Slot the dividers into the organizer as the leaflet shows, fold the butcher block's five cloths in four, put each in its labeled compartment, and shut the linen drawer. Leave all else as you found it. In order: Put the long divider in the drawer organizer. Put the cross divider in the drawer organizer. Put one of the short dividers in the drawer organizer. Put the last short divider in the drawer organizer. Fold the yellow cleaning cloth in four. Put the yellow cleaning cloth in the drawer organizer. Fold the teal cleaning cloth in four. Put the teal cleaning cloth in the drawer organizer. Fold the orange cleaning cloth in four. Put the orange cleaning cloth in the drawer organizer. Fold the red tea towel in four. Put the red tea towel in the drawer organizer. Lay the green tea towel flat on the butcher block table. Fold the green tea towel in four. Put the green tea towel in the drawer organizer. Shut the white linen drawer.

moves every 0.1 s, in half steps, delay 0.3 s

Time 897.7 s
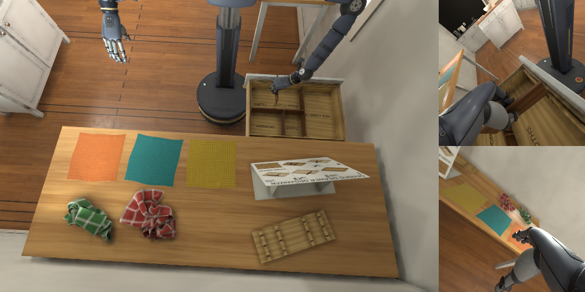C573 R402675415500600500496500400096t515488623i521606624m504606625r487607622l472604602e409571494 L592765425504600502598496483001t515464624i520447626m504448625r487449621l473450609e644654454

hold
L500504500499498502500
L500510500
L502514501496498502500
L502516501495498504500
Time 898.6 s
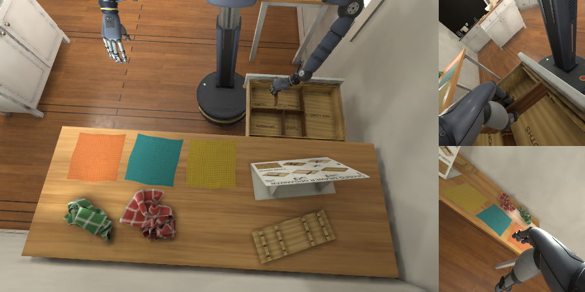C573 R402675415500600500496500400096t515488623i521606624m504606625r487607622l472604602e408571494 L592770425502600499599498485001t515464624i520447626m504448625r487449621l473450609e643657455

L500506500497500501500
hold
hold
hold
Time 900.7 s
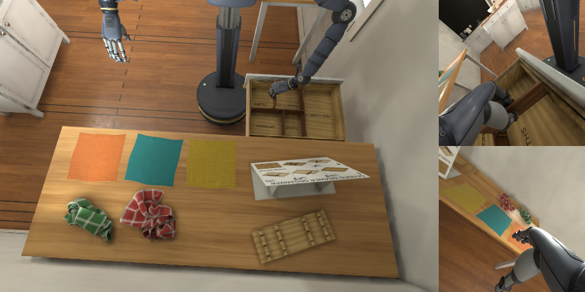C573 R402675415500600500496500400096t515488623i521606624m504606625r487607622l472604602e409570494 L592777425499600501599501486001t515464624i520447626m504448625r487449621l473450609e640664455

L500510500
L500514500
L500514500
L500516500l499501500
L500520500
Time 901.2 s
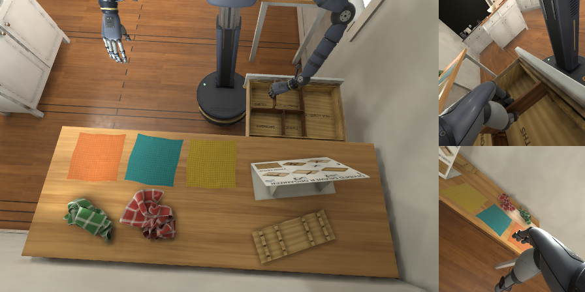C573 R402675415500600500496500400096t515488623i521606624m504606625r487607622l472604602e408570494 L592778425499600501599501486001t515464624i520447626m504448625r487449621l473450609e640665454

L500520500
L499520502
L500520500
L500520500e491522506
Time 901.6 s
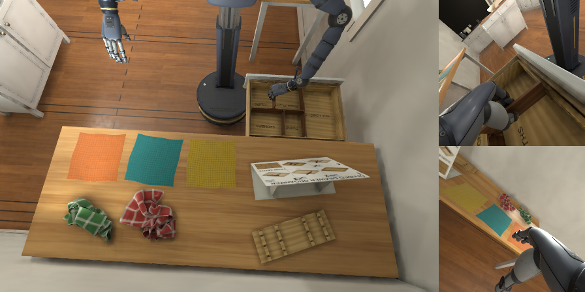C573 R402675415500600500496500400096t515488623i521606624m504606625r487607622l472604602e408570494 L592783425499600501599501486001t515464624i520447626m504448625r487449621l472451610e638669454

L500518500e491524506
L500518500e491520506
L500516500e491518503
L500514500
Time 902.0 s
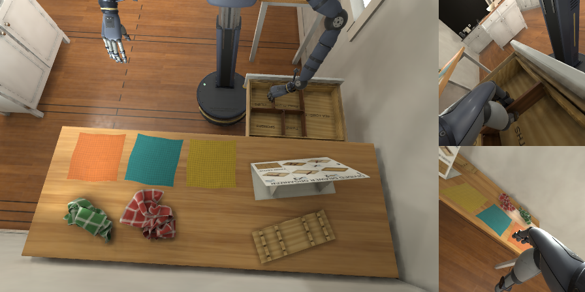C573 R402675415500600500496500400096t515488623i521606624m504606625r487607622l472604602e408570494 L592787425499600501599501486001t515464624i520447626m504448625r487449621l472451610e636673455

L500512500
L500508500
L500508500
Ll501500499
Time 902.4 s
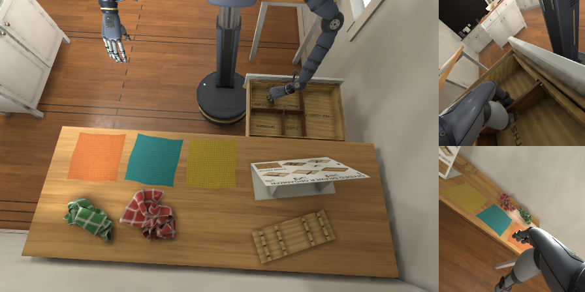C573 R402675415500600500496500400096t515488623i521606624m504606625r487607622l472604602e408570494 L592790425499600501599501486001t515464624i520447626m504448625r487449621l472451610e634675456

hold
hold
L500502500t500493498i500506498m500501500
L500498500t500501500i500501500m500501500r500501500l500501500
Lt500501500i500499500m500498500r500498500l499499501
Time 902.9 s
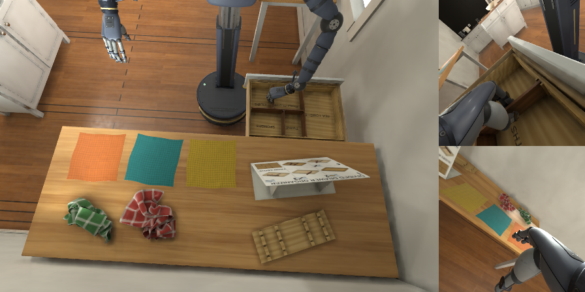C573 R402675415500600500496500400096t515488623i521606624m504606625r487607622l472604602e408570494 L592790425499600501599501486001t515464624i520448626m504448625r487449621l472451609e634676456

Lt500502500i500497500m500497500r500497500l499497501
Lt500503500i500495500m500495500r500495500l499495500
Lt500508500i500490499m500490500r500492499l499489500
Lt500513500i500484500m500487500r500482500l500479500
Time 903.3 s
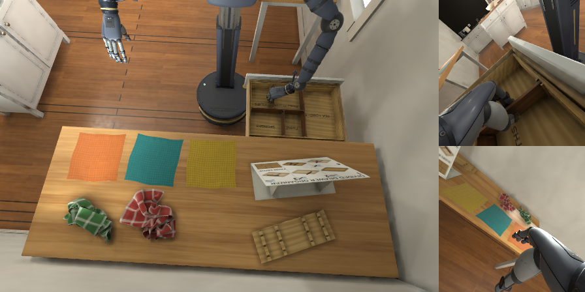C573 R402675415500600500496500400096t515488623i521606624m504606625r487607622l472604602e408570494 L592790425499600501599501486004t515466624i520446626m504447625r487448621l472450609e634676456

Lt500509500m500487500
Li501492500
Ll501495499
hold
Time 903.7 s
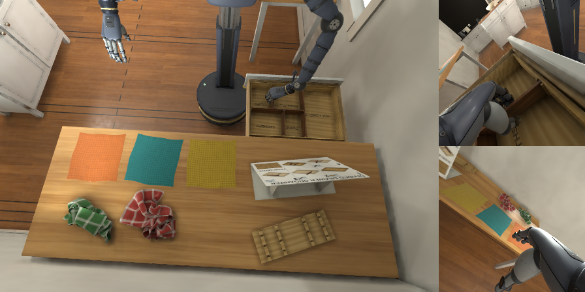C573 R402675415500600500496500400096t515488623i521606624m504606625r487607622l472604602e408570494 L592790425499600501599501486026t515475624i520433625m504435625r487435621l471434610e634676456

hold
hold
Re509496494
hold
Re508494491
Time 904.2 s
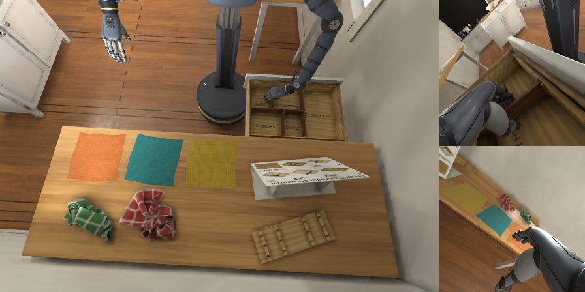C573 R402675415500600500496500400096t515488623i521606624m504606625r487607622l472604602e408570494 L592790425499600501599501486034t515478624i521429625m504429625r487428621l472426609e634676456

hold
hold
Re507496493
hold
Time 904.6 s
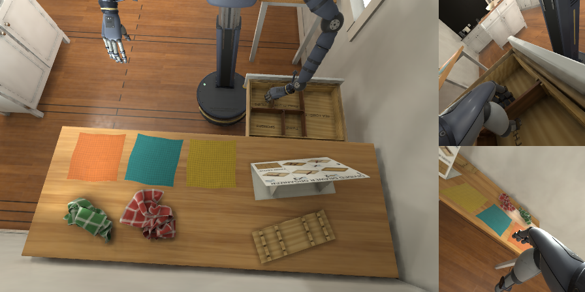C573 R402675415500600500496500400096t515488623i521606624m504606625r487607622l472604602e410570492 L592790425499600501599501486034t515478624i521429625m504429625r487428621l472426609e634676456

Re508494491
hold
Rt500501500i500499500m500499500r500499500e509494489 Lt500501500i500499500m500498500r500499500l500499500
R506500499t500509501i500491501m500491500r500491500l500493504 L500490500t500505500i500495500m500494500r500495500l500495500
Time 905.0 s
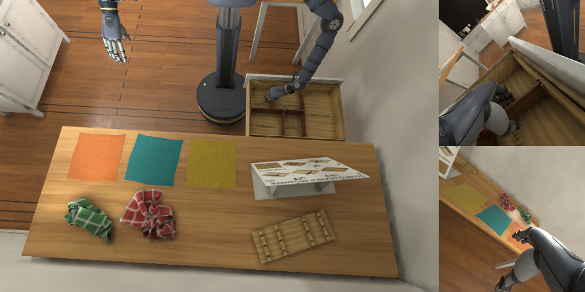C573 R402675415500600500496500400096t515488623i521606624m504606625r487607622l472604602e411569491 L592790425499600501599501486034t515478624i521429625m504429625r487428621l472426609e634676456

R512500496t500511501i500487501m500488500r500488500l500491505 L500478500
R523502494t500515501i500486501m500488500r500488500l501491504 L500462500l500497500
R530502491t500513500i500488500m500488500r500488500l501490504 L500448500
R539502488t500513500i500489500m500488500r500488500l500492503 L501434498
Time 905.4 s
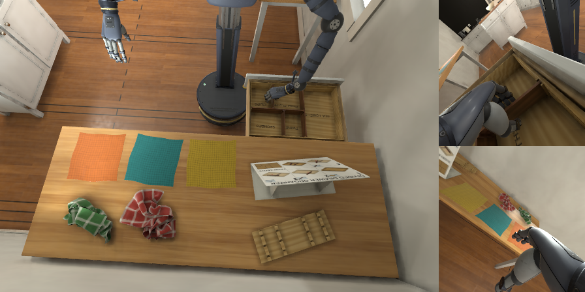C573 R403675415500600500496500400096t515491624i521602625m504604625r488604622l472603603e413567489 L592789425499600501599501486037t515479624i521427625m504427625r487427621l472424609e635675456

R548502486t500513500i500489500m500488500r500488500l500490502 L502424501e533440505
R553504485t500505500i500495500m500489500r500489500l500489500 L499416497502498501500
R556504482t500503500i500495500m500495500r500495500l500494500 L497414493502492501500
R557504483t500502500i500497500m500496500r500497500l500497499 L496420488502486501500
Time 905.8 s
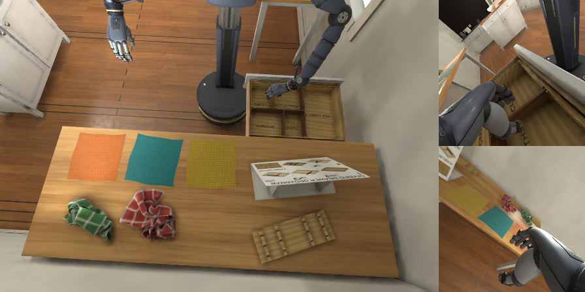C573 R409676413500600500496500400063t515508624i521585626m504587625r488587622l472590609e413567488 L592778425499600500599501486044t515483624i521424625m504423625r487423621l472421609e640667457

R557504483t500503500i500497500r500499500l500499500 L497426483500482500500
R558504481t500502500l500498500e485516483 L495432479500478500500
R558504481t500509499i500494499m500497499e474526485 L493438474500474500500
R557504483t500501500i500499500m500499500e468532483 L491444470503470499500
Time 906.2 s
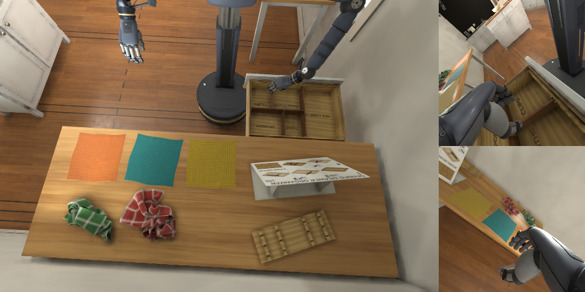C573 R421677409500600500496500400048t515514624i521578626m504578625r488578622l472581609e414568484 L592761424499600501600501491044t515483624i521424625m504423625r487423621l472421609e647655461

R557506483i500501500m500501500e467536478 L491446467502468501500
R556506482m500501500e466540472 L491446467500466500500
R557504480m500501500e470542465 L492446468500466500500
R558502481e475542462 L492448468500466500500
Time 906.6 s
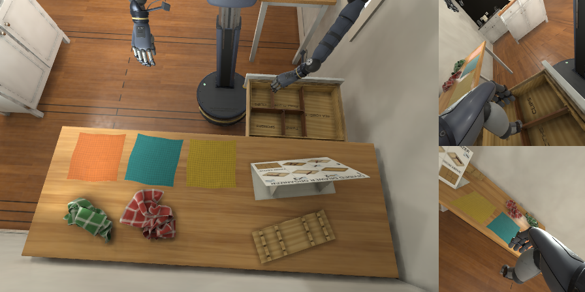C573 R433678405500600500496500400039t515520624i521573625m504575625r488577622l472579609e410572480 L590747418499600501599501510044t515483624i521424625m504423625r487423621l472421609e650647465

R557504483e483540457 L492448468500466500500
R557504483e491538453 L491446467500466500500
R558504481e497536450 L491446467500466500500
R558504481e504534447 L491448467500466500500
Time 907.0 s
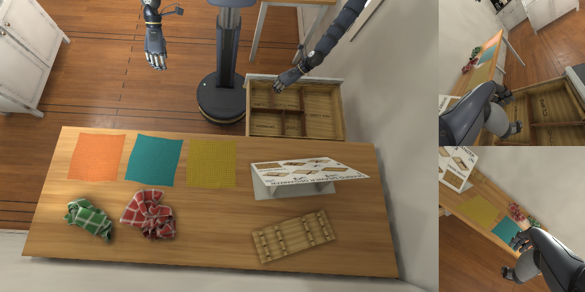C573 R446679401500600500496500400044t515517624i521576625m504576625r488577622l472579609e404581473 L589736411499600501594501535044t515483624i521424625m504423625r487423621l472421609e652642468

R557504483e509532448 L492448468500466500500
R557504483e519524447 L492446468500466500500
R557504483e526522447 L491446467500466500500
R558504481500502500500e531518446 L491446467500466500500
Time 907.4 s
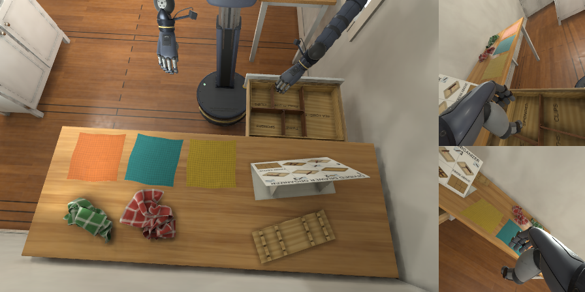C573 R458679397500600500495500400044t515517624i521576625m504576625r488577622l472579609e403588462 L587724404499600500582501557044t515483624i521424625m504423625r487423621l472421609e653639470

R558504481e537514448 L492448468502464501500
R557504483e532518452 L491446467500464500500
R557504483e535516456 L491446467500466500500
R556504482e536520457 L491446467500466500500
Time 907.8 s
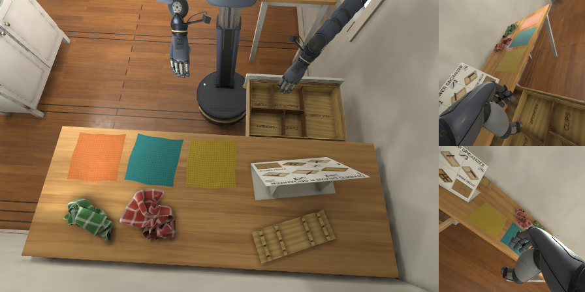C573 R472680393499600500494500400044t515517624i521576625m504576625r488577622l472579609e411593448 L585711396499600500563501577044t515483624i521424625m504423625r487423621l472421609e653636469

R557504483e521548454 L490448469500466500500
R554504484e505578453 L490448469501466498500
R532504488e498560470 L491448467501466498500
L492460476500476500500
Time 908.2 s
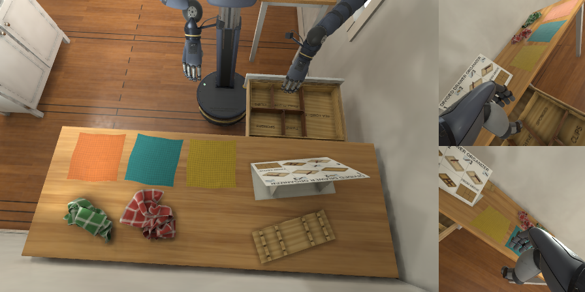C573 R483681390499600500495500400044t515517624i521576625m504576625r488577622l472579609e416596440 L583701390499600500544501590044t515483624i521424625m504423625r487423621l472421609e652635466

L497480491500490500500
hold
R502498504 L501500503500500500500
hold
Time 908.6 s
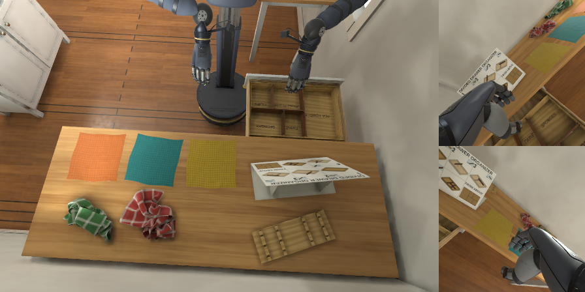C573 R490682387499600501494500400044t515517624i521576625m504576625r488577622l472579609e418607434 L581691384499600500523500597044t515483624i521424625m504423625r487423621l472421609e649632459

hold
R498504499 L498504499
R500514500e497516501 L499514502e500506500
R499528502e499530502 L501528503e500522500
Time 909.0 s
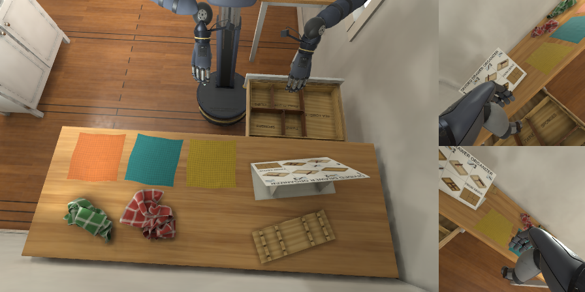C573 R490682387500600500495500400044t515517624i521576625m504576625r488577622l472579609e418607434 L581690384500600500522500598044t515483624i521424625m504423625r487423621l472421609e649632459

R500540500e499542502 L500540500e500540500
R501548498e500546500 L501550498e500548500
R500560500e499552497 L501558498e500552500
R500554500e498548499 L500552500e500548500
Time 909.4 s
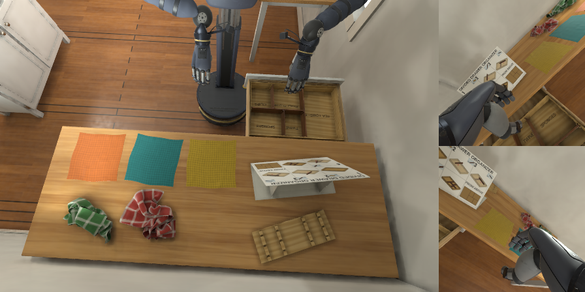C573 R490685387500600500495500400044t515517624i521576625m504576625r488577622l472579609e418610434 L581694384500600500522500598044t515483624i521424625m504423625r487423621l472421609e649634459

R500546500e500546500 L499546502e500546500
R500544500e499544502 L499544502e500546500
R499546502e497546501 L500546500e500546500
R499544502e497544501 L500546500e500544500
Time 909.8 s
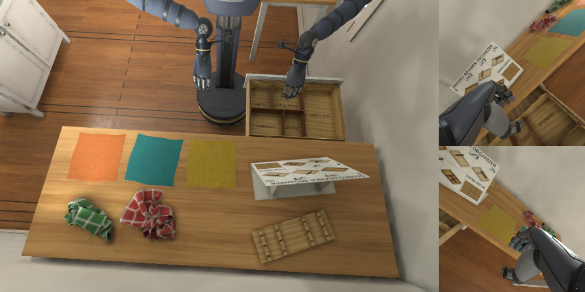C573 R490697387500600500495500400044t515517624i521576625m504576625r488577622l472579609e418621433 L581705384500600500522500598044t515483624i521424625m504423625r487423621l472421609e649645459

R500542500e499542502 L500542500e500542500
R500542500e499542502 L500542500e500544500
R500540500e499542502 L500540500e500544500
R500532500e498540503 L500532500e502542501
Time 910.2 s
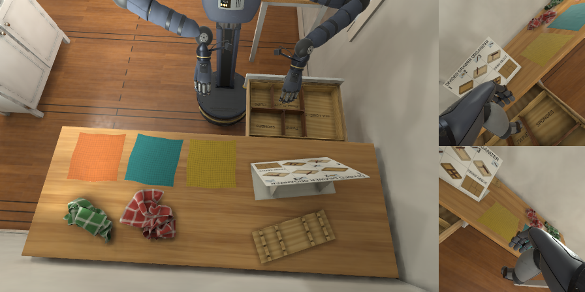C573 R490706387500600500495500400044t515517624i521576625m504576625r488577622l472579609e418631433 L581715384500600500522500598044t515483624i521424625m504423625r487423621l472421609e649655459

R500518500e498526503 L500518500e502528501
hold
L499500502
hold
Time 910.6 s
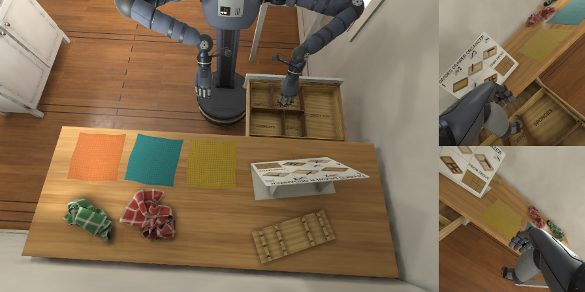C573 R490715387500600500495500400044t515517624i521576625m504576625r488577622l472579609e418640434 L581723384500600500522500598044t515483624i521424625m504423625r487423621l472421609e649664459

hold
hold
R500502500 B500500498
B500500490
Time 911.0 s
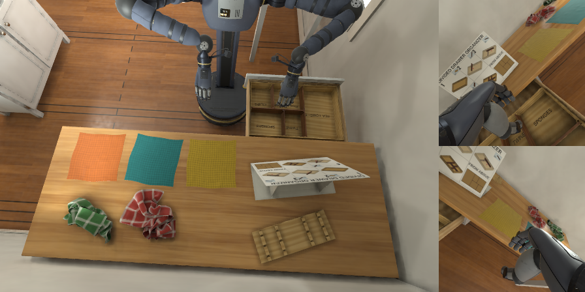C573 R490715387500600500495500400044t515517624i521576625m504576625r488577622l472579609e417641434 L581724384500600500522500598044t515483624i521424625m504423625r487423621l472421609e649665459

B500500478
B500500464
L496500499 B500500452
R494500501 L494500498 B500500441
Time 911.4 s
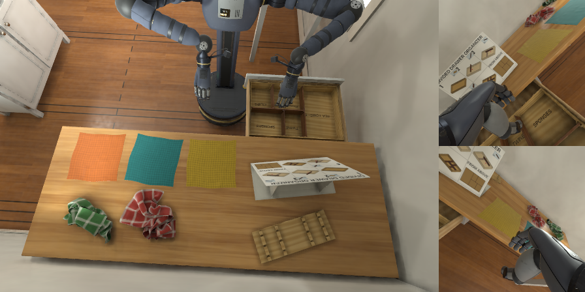C573 R488715388500600500493500400044t515517624i521576625m504576625r488577622l472579609e417641435 L579724383499600500524500597044t515483624i521424625m504423625r487423621l472421609e649665458

B500500433
B500500428
R499500502 B500500424
B500500423
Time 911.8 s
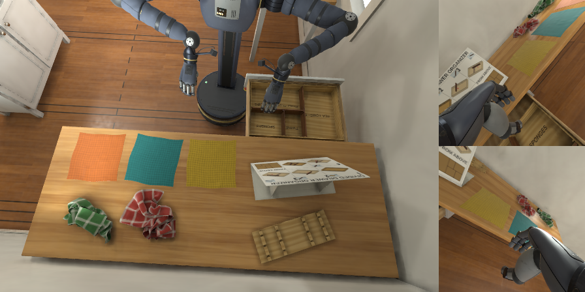C573 R469715394500600500478500402044t515517624i521576625m504576625r488577622l472579609e407641449 L558724375499600500538500592044t515483624i521424625m504423625r487423621l472421609e640665441

B500500425
B500500429
B500500435
B500500443
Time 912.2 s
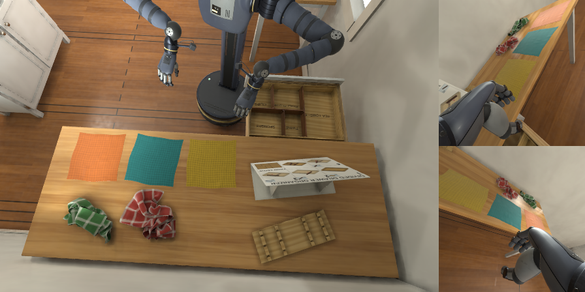C573 R443715408500600500457500410044t515517624i521576625m504576625r488577622l472579609e395641476 L526724370500600500558500582044t515483624i521424625m504423625r487423621l472421609e621665415

B500500454
R503500499 B500500466
L503500499 B500500479
R502500497
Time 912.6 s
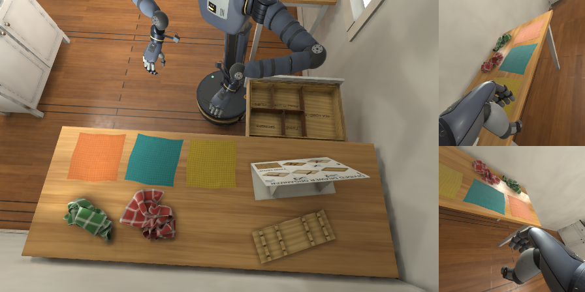C573 R425715424500600500441500419044t515517624i521576625m504576625r488577622l472579609e390641501 L499724371500600500572500570044t515483624i521424625m504423625r487423621l472421609e600665398

R502500497 L506500499 B506500499
B517500502
B529500501
B539500501
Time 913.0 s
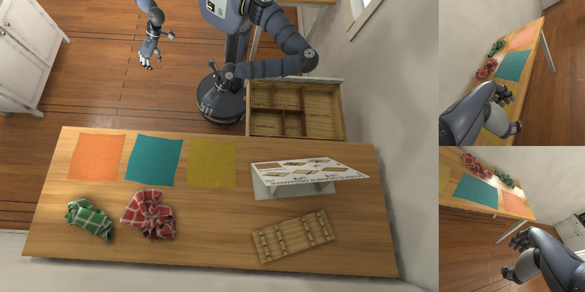C573 R420715428500600500437500423044t515517624i521576625m504576625r488577622l472579609e389641509 L492724372500600500575500566044t515483624i521424625m504423625r487423621l472421609e591665392

B548500501
R498502496 B555500501
B561500501
B565500501
